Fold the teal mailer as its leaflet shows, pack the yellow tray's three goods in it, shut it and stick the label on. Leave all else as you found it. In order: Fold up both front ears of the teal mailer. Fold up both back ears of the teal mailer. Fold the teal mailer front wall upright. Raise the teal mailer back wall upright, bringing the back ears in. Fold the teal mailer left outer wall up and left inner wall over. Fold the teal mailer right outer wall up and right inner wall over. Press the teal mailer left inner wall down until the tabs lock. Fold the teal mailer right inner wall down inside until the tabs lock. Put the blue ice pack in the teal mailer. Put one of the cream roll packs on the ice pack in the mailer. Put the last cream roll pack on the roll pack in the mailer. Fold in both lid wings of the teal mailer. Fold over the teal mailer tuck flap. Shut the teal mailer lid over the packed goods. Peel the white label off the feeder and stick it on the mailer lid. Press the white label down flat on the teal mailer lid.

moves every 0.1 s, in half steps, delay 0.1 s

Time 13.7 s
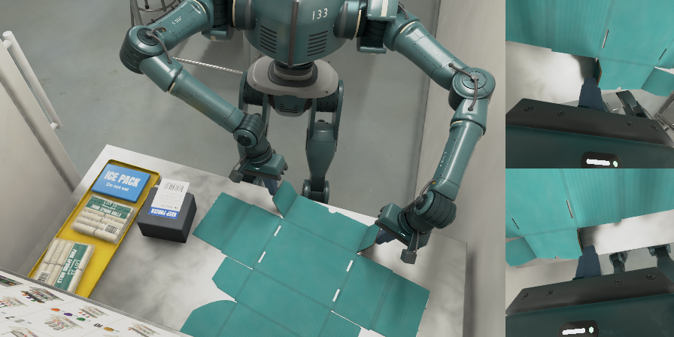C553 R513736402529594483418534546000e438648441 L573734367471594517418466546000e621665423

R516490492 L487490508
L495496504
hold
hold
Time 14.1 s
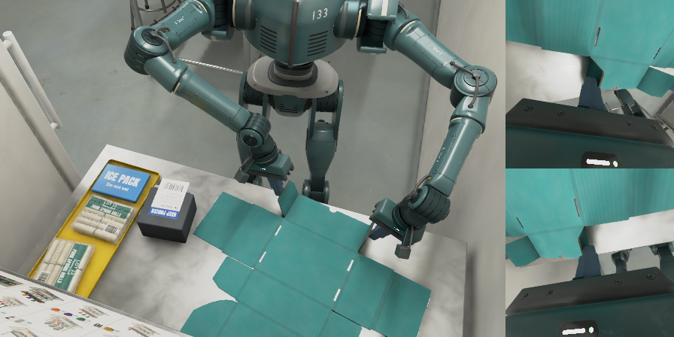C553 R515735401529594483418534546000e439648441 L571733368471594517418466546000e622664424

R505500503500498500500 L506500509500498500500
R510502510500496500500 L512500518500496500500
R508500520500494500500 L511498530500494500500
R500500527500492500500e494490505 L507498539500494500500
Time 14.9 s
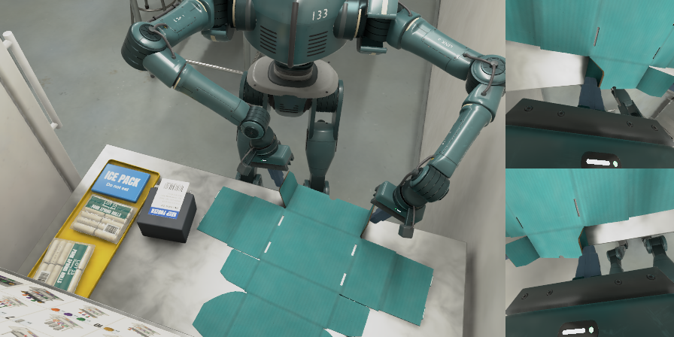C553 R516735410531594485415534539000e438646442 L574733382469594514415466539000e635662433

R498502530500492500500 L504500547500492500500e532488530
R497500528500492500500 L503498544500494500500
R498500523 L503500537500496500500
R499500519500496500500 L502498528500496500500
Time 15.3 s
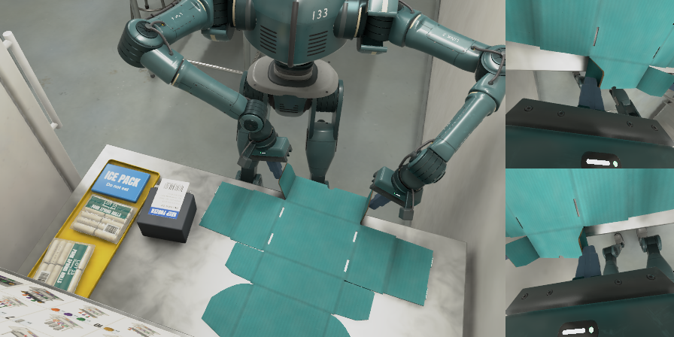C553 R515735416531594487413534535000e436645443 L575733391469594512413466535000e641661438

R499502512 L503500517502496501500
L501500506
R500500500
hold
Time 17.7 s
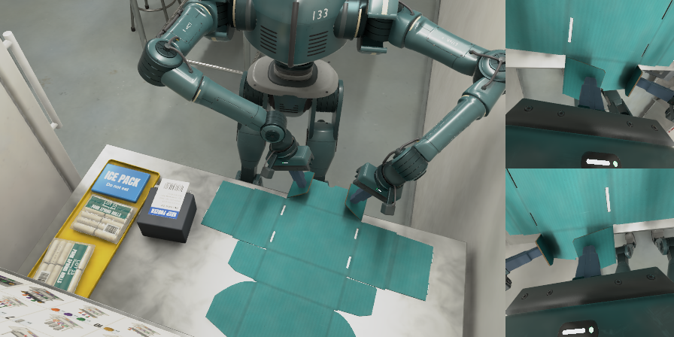C553 R529735412533593487413536533000e447648438 L567732396467594512413465534000e640660437

R441420497504500525500 L541424456488500479500
R433436474499502519500 L530438433486500488500
R424462451496502517500 L523464413486498492500
R419486438494502515500 L519488401486498492500
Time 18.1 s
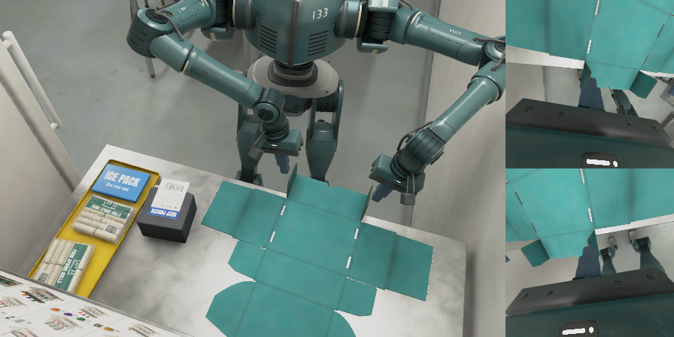C553 R514721407518597487409522534000e442637443 L575719382478597502409478536000e637654436

R417502431494502515500 L517504394486498492500
R418508429494502515500 L513510392484498491500
R421516432494502515500 L511520395483500493500
R425522429494502515500 L508526395485500494500
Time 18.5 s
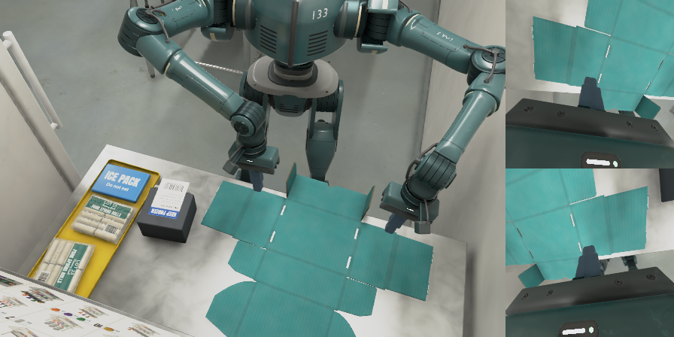C553 R496723392507598482407512535000e437640444 L578720359483598491408488537000e627656427

R433534428494502515500 L502538401485498494500e431522459
R439548427493502517500e520528482 L496550406483498493500
R448560431491502516500e529534476 L490562414483498493500
R461562438492500514500 L487566425483498493500
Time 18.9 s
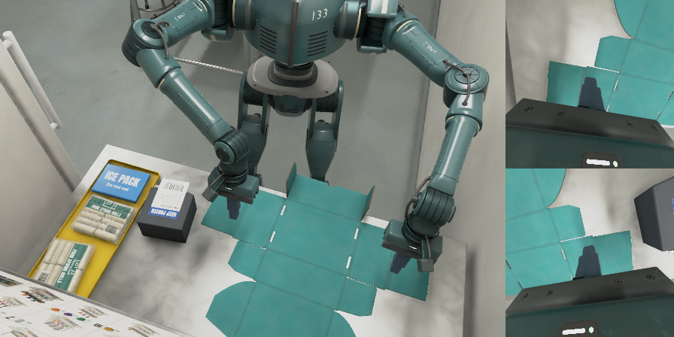C553 R482732377495597478407503536000e441646440 L578730339488597481407496536000e611663419

R479542463496500509500 L491546457
R495514487 L498518486
hold
L500500500498500499500
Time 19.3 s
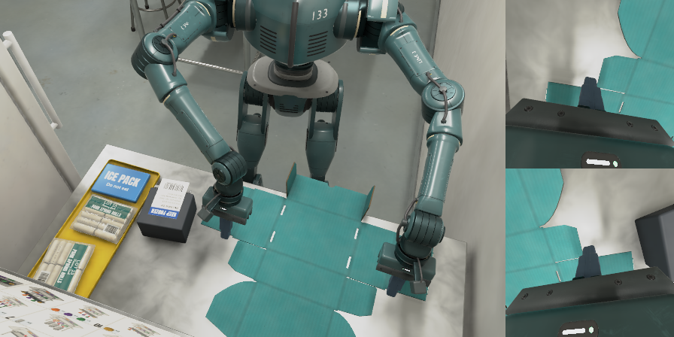C553 R480738372491597476407500536000e444650438 L577736334490597476407500536000e604667417

hold
hold
L498500499
L497500498
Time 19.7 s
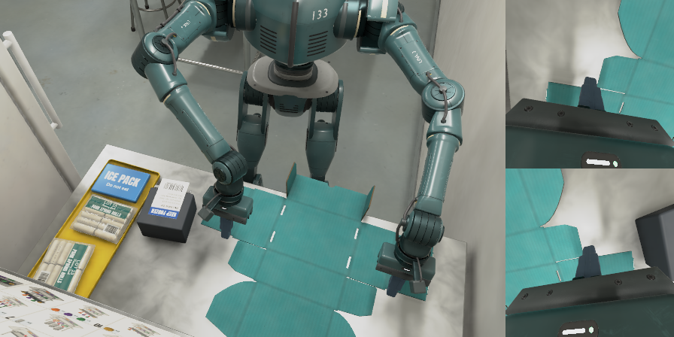C553 R480738372491597476407500536000e444650438 L577736333491597476407500536000e604667417

hold
hold
hold
R504536498e503534492 L496536502
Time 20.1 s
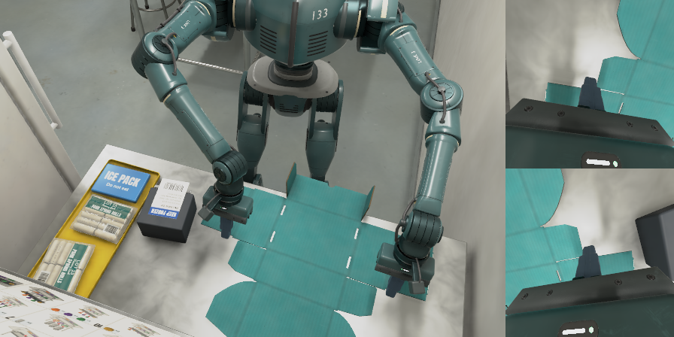C553 R480738372491597476407500536000e444650438 L576736333491597476407500536000e603667416

R508570496500502500500e508558489 L490568503500502500500
R505562496e509546491 L492562501
R502528497 L497530500
R502514501 L500512503
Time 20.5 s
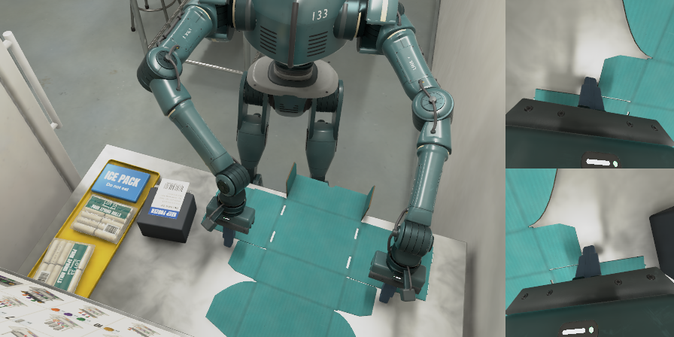C553 R481749371490597476407500536000e445659437 L575747333491597476407500537000e600674416

R502514501 L500512500
hold
hold
R506504495 L492506501
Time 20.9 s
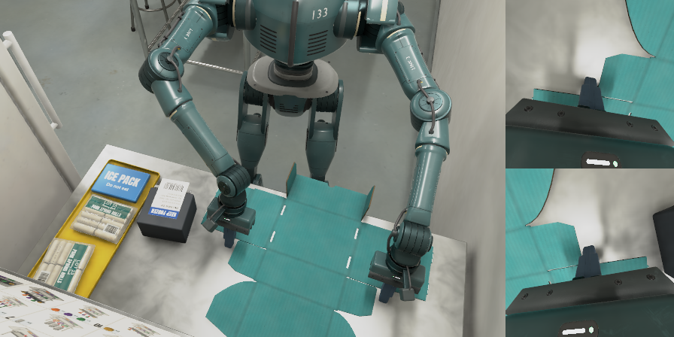C553 R481750372490597476407500536000e446660436 L575747334491597476407500537000e600674416

R513504492 L485504504
R515504493 L481502506
R512502496 L485502504500500503500
R510496497 L492496501
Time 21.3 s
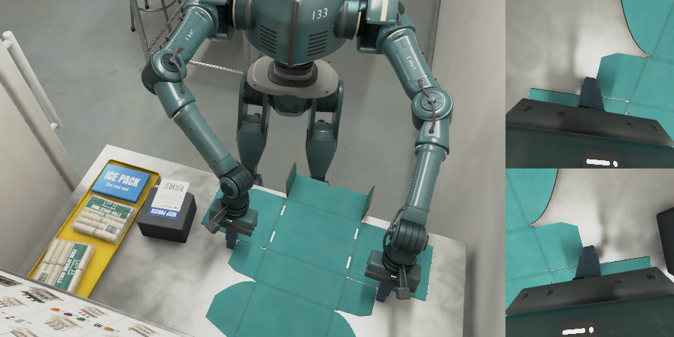C553 R483750371490597476407499537000e448661436 L573747334491597476407500537000e600674416

R507490497 L494490501
R507482497 L493482503
R508478499498500496500 L490478503
R512476496495500487500 L488478504505500511500
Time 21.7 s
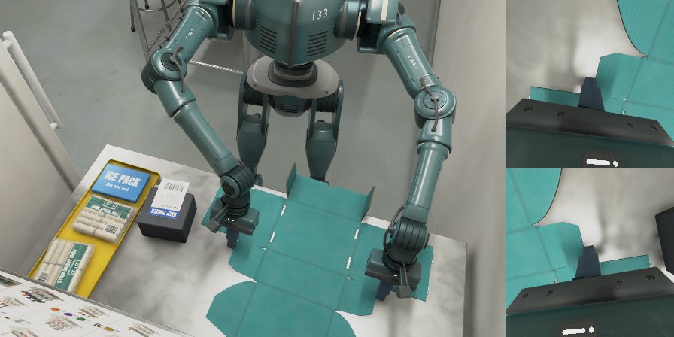C553 R483747371490597476407500537000e447659436 L573744334491597476407500536000e602672416

R516474494492500477500 L485476504508500523500
R520472492488498472500 L478474507511500530500
R526472491488498469500 L473472510512502531500
R533472489487498466500 L466474513514502532500
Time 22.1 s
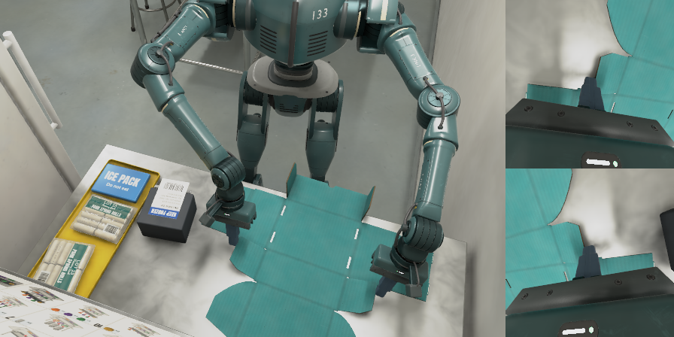C553 R486741369507595469409519536000e439658439 L570738335474595482408481536000e603672417

R536476487488500469500 L461480514514502532500
R542480486492500480500 L457486516509502521500
R536480487 L466480513
R535480488 L466480513
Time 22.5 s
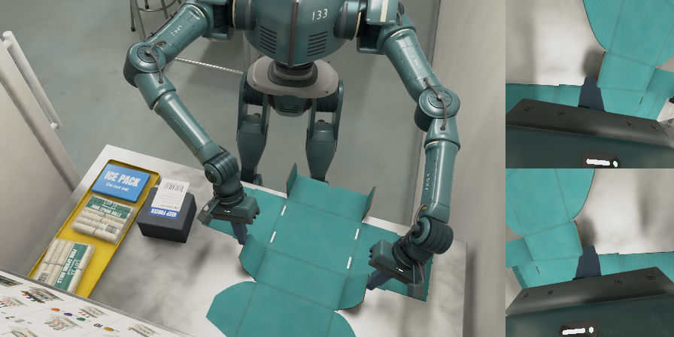C553 R493737367521591464412534535000e437658440 L563734338460591488413466535000e604672417

R533486489 L469486512
R519492491 L480494508
R505498496
hold
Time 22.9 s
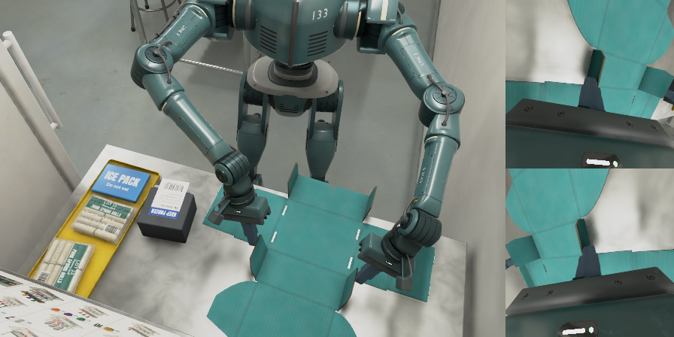C553 R498735365521591464412534535000e441658438 L558732340460591488413466535000e604671417

hold
hold
hold
L500500503
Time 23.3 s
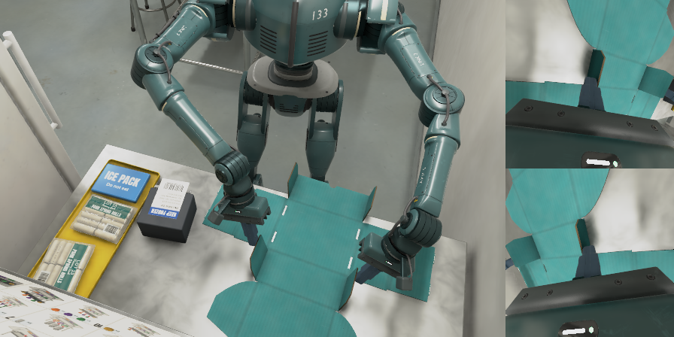C553 R498735365521591464412534535000e441658438 L558732340460591488413466535000e604671417

hold
hold
hold
R520500492 L486498510
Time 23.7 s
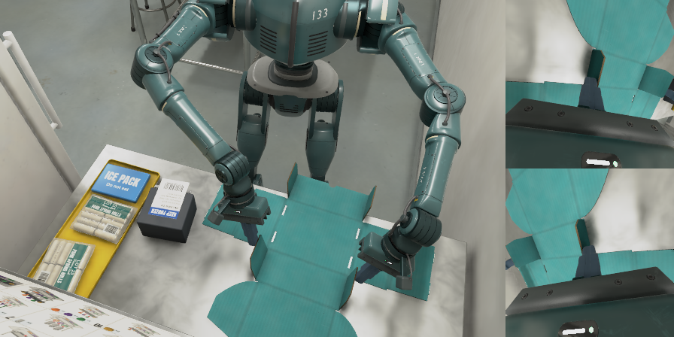C553 R498735365521591464412534535000e441658439 L558732340460591488413466535000e605671417

R539500486501498498500 L470500518502498501500
R548506485500498497500 L462506519
R546514484497500493500 L458512517501500506500
R543522484495500487500 L456520518505500513500
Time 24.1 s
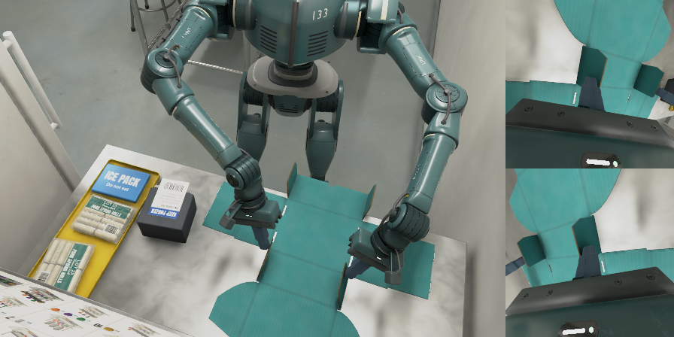C553 R507736362523590463413536534000e448661436 L551733344458590488413464534000e606671417

R539528483493500483500 L460526515509500519500
R532532486493500483500 L465532514509500519500
R528534488494500484500 L470534511506500516500
R520532492495500489500 L480534508503500510500
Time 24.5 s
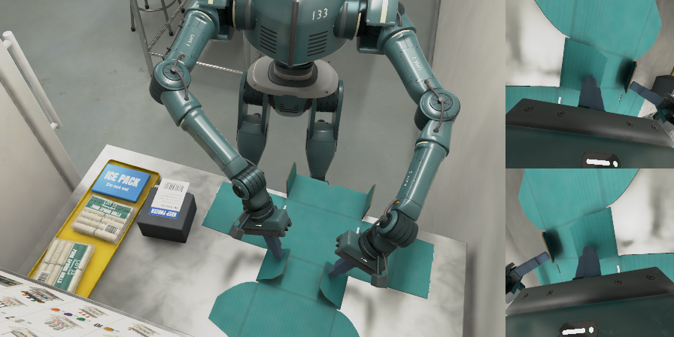C553 R514743359534585459418548532000e450669435 L543740347447584493419451531000e603677417

R513528495 L487528505
R507516497 L495516504
R503506500 L499506502
hold
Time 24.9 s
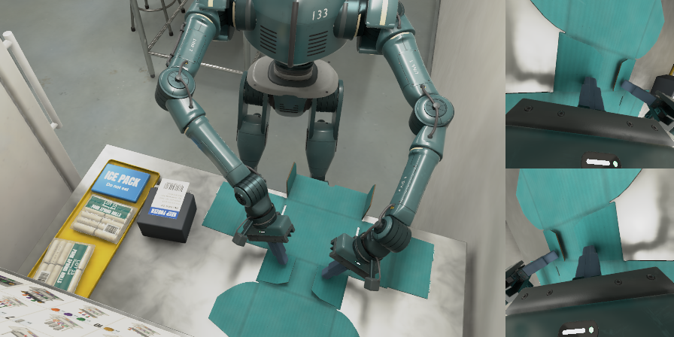C553 R516746358536584458419550531000e452672435 L541744348446584493419450531000e602680418

hold
hold
hold
hold
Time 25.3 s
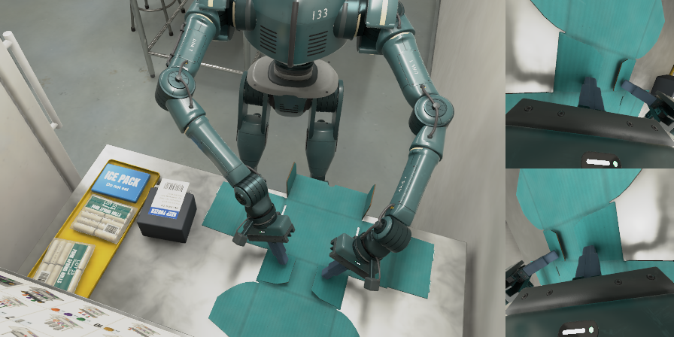C553 R516746358536584458419550531000e452672435 L541744348446584493419450531000e602680418

hold
hold
R483468507505498513500 L525468493495498487500
R466434513510498527500 L548436485490498476500
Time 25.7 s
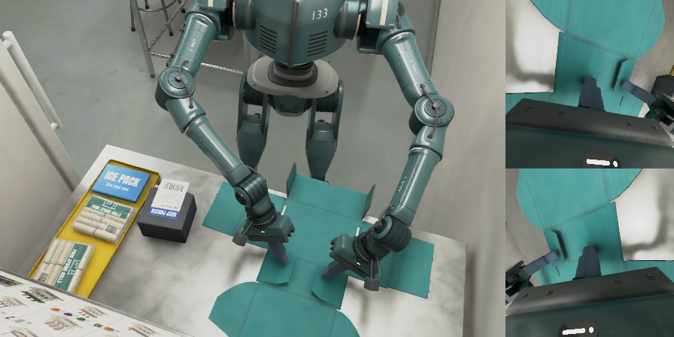C553 R515744359533585460417547531000e452670435 L543742347449586492417454531000e603677418

R456414518511498530500e497418500 L554414482488498472500
R458416521512498528500 L548414488489502470540e519426501
R484436533513498516500 L539424508487514476540e529434508
R516462546513498502500 L528438532486526482540e548448519
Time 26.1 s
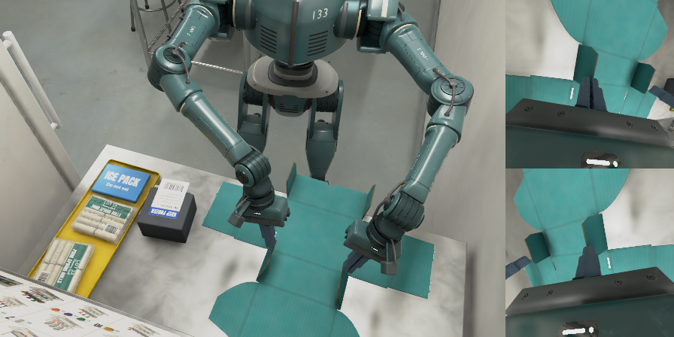C553 R508727363517593468410528533000e451654435 L553723346467593485411474538012e610662418

R534488549513496495500 L522456552486530485540e556462525
R536502546512496494500 L515466562485530487539e556466528
R535526537512496494500 L510478569486532488500e554472531
R531544525512496494500 L505488572486532488500
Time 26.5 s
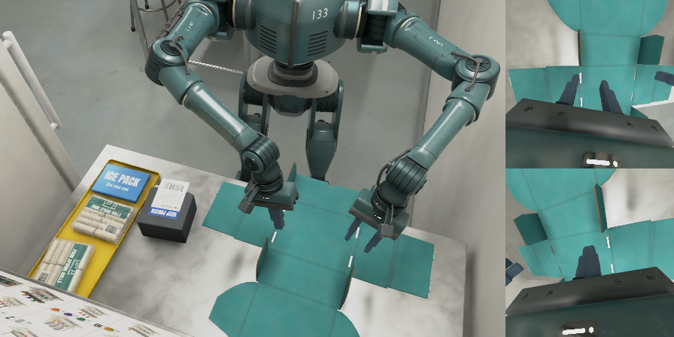C553 R515728373522595477410529533000e451654435 L557715359473594481421489560048e622654425

R526556519512496494500 L502494573488532486500
R524558515510496493500 L502498573486532485500
R522556513510496493500 L499500573485532487500
R521552512512496494500 L499502573486532488500
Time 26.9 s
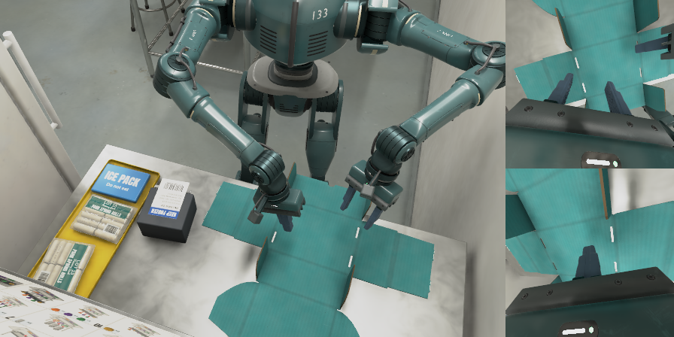C553 R521740377527595486411531533000e454663434 L558715375478594476437505577060e631652431

R513534506 L497504574488532486500
L492504573488530486500e516488516
R500500500 L491504572486530488500e512490514
L489506571485532487500e504492508
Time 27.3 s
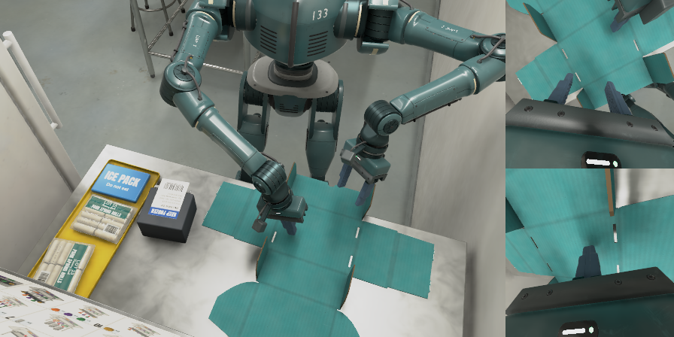C553 R522744378529595489411531533000e456667433 L556716391481594470458520589060e635650435

L485510570486532485500
L482512570488530486500
L479512571486532488500
L479514568485532487500
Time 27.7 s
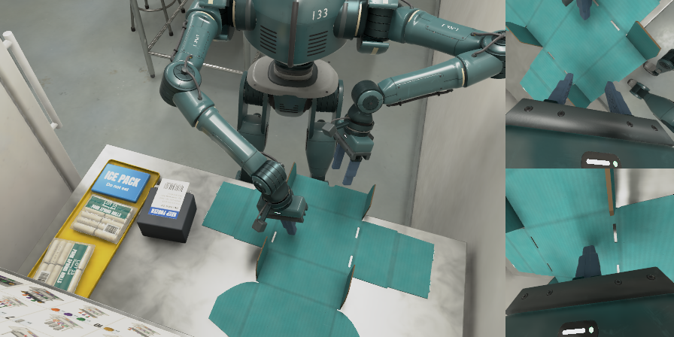C553 R522744378529595489411531533000e456667433 L553718406483592464483533593060e634649434

L475522566486530485500
L473530559488530486500e451498465
L470542545486532488500
L471554531486532488500
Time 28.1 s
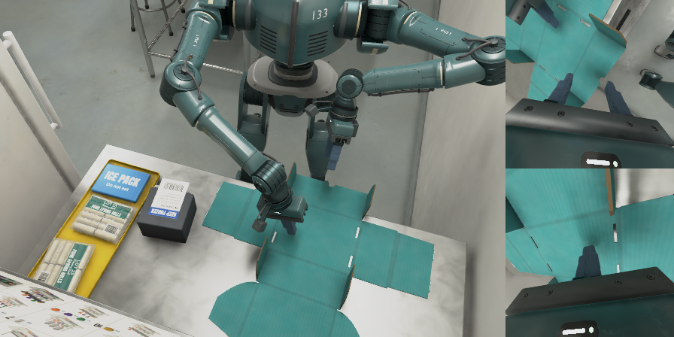C553 R522744378529595489411531533000e456667433 L547725419484589458509544589060e624649427

L472562515488532486500
L476562500486530488500
L485538497490518493500e466520483
L496514499
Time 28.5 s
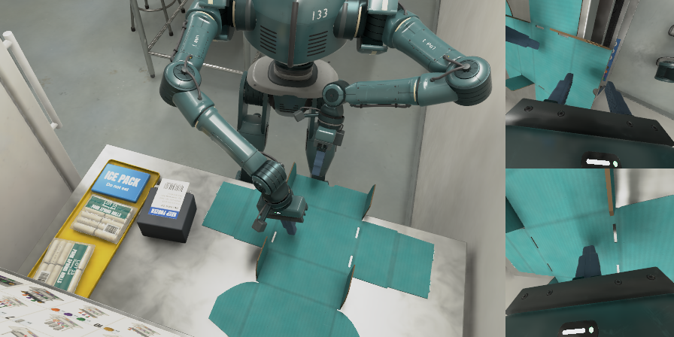C553 R522744378529595489411531533000e456667433 L542737420482587453530550581060e614656420

hold
hold
R500516500 L499512492503498500500
R499528502 L496526488
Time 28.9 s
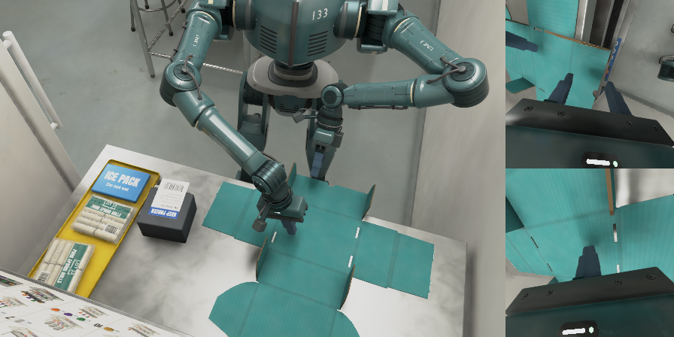C553 R522745378529595489411531533000e456667433 L542738420483587453530550581060e613657420

R499526502 L498534489
R500516500 L499532492
R500512500 L495530487
R500510500 L491528481
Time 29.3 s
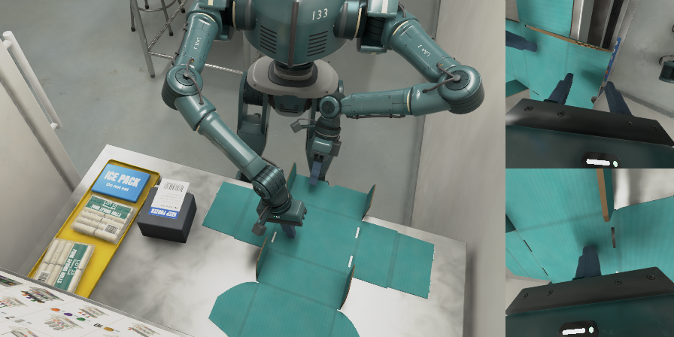C553 R522749378529595489411531533000e457670433 L541745417483587454530549582060e612662419

L493518483
R500510500 L494504484
L496490488
L497478490e502478501
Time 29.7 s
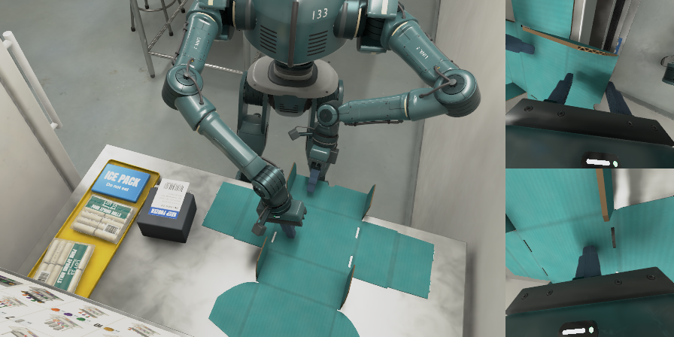C553 R522749378529595489411531533000e457670433 L540746414483587454530549582060e611662419

L496466488e500468503
L496460485
L493458478505502503500
L491460474514506505494
